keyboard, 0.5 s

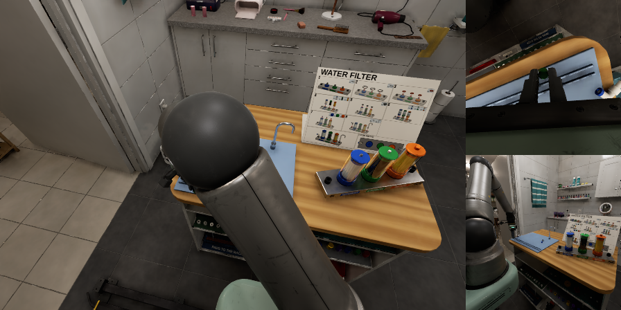R -128 651 401, 0 100 0, -84 -1 53, 14. Base. Camera 713, 0 77 64, 100 0 0

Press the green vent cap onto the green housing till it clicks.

> d115 r38 w13 x14
